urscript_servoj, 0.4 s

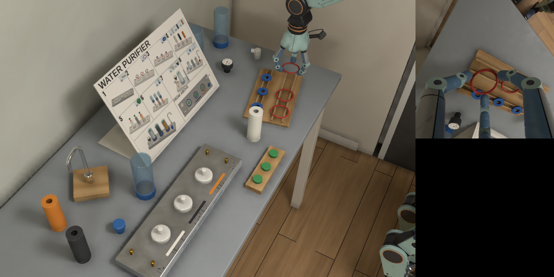R joints 3 51 72 1 50 -108, 610 -27 76, 0 0 -100, -26 97 0, 54, tips 0 -35 147, 31 18 147, -31 18 147. Torso joints 302. Base. Camera 120 1218 1189, 37 -55 -75, -84 -55 0
servoj([0.0458, 0.8981, 1.2623, 0.0125, 0.8753, -1.8825])
rq_move(157)
set_thumb([0.000, -0.035, 0.147])
set_index([0.031, 0.018, 0.147])
set_middle([-0.031, 0.018, 0.147])
set_torso([0.302])
set_base([0.000, 0.000, 0.0000])

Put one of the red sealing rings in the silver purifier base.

servoj([0.0460, 0.8125, 1.2503, 0.0117, 0.9773, -1.8815])
rq_move(161)
set_thumb([0.000, -0.034, 0.147])
set_index([0.030, 0.017, 0.147])
set_middle([-0.030, 0.017, 0.147])
